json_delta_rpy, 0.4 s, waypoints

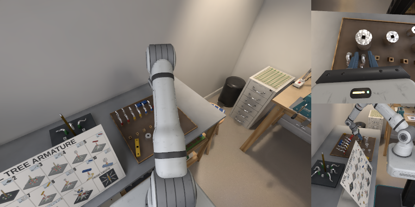R 444 -313 48, -57 -9 -81, -17 99 2, 28. Base. Camera -10 104 781, 57 -39 -72, -57 -82 0

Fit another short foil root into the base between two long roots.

{"arm": {"position": {"x": 0.2, "y": 0.0, "z": -5.3}, "rotation": {"roll": 0.0, "pitch": -0.1, "yaw": 0.0}}, "base": {"forward": 0.1, "left": 0.0, "turn_left": 0.0}}
